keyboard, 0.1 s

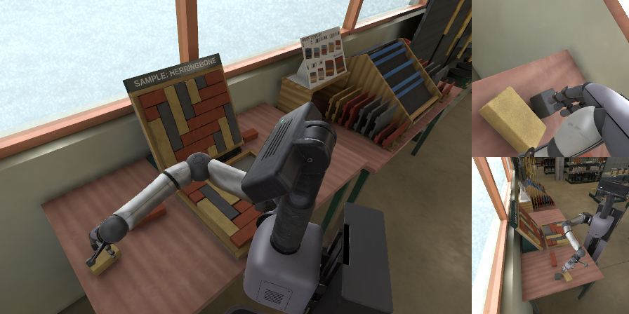R -371 832 479, 1 100 0, -81 1 59, 72, tips 12 -3 105, 18 82 106, 3 82 105, -11 82 103. Base. Camera 1720, 4 66 75, 100 -6 0

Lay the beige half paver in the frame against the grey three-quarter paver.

> a2 s1 x1
